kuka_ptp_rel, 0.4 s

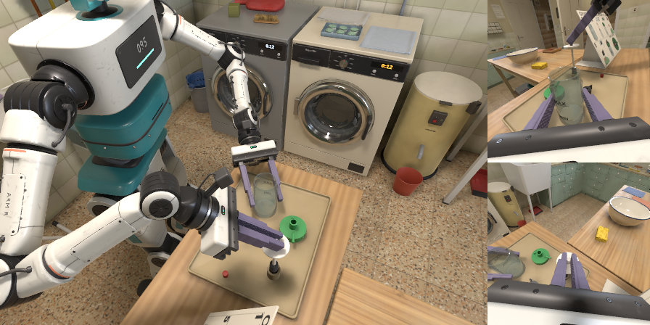R joints 2 56 3 127 -130 68 18, 510 -322 165, 72 18 -67, 23 -97 0, 11. L joints 51 25 -87 96 23 -12 -148, 469 -146 63, 37 -87 -34, -92 -39 0, 67. Torso joints 391. Base. Camera 520 -623 703, -15 68 -72, 98 18 -4

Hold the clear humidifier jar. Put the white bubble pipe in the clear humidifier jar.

R: PTP_REL {A1 14.81, A2 3.92, A3 -3.89, A4 0.79, A5 15.95, A6 6.05, A7 -5.99}
R: GRIP(0.0)
L: GRIP(56.9)
